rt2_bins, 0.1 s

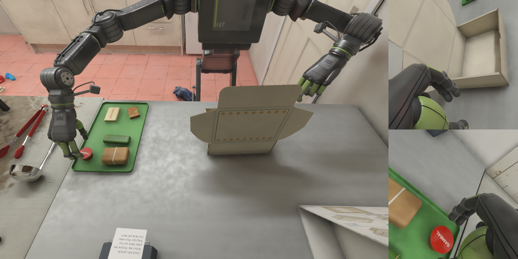R 598 -536 62, 1 -1 -100, 100 7 1, 60, tips 15 9 125, 24 84 125, 7 84 125, -10 41 66, -22 39 60. L 454 215 174, 3 -1 -100, -57 82 -2, 36, tips 15 -21 125, 24 -72 125, 6 -72 125, -10 -40 66, -21 -39 59. Base. Camera 952 -154 588, -63 0 -77, -1 100 1

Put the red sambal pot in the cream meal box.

0 129 128 126 128 128 128 97 128 128 128 128 128 128 128 128 128 128 128 128 128 128 128 128 128 128 128 128 128 161 128 128 128 128 128 128 128 128 128 128 128 128 128 128 128 128 128 128
